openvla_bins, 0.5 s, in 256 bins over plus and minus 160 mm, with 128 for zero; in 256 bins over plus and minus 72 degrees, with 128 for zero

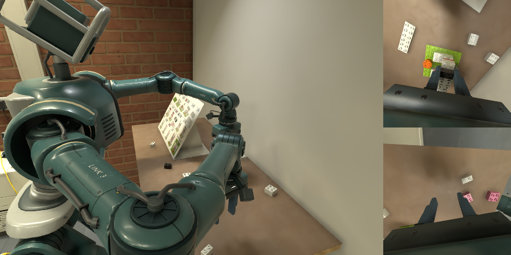R 87 235 561, 0 92 39, -83 21 -51, 48. L 135 97 839, -1 92 40, 83 -22 51, 30. Base. Camera 1287, 0 -92 -39

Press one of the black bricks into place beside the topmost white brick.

128 128 128 128 128 128 112 128 128 128 128 128 128 47 128 128 128
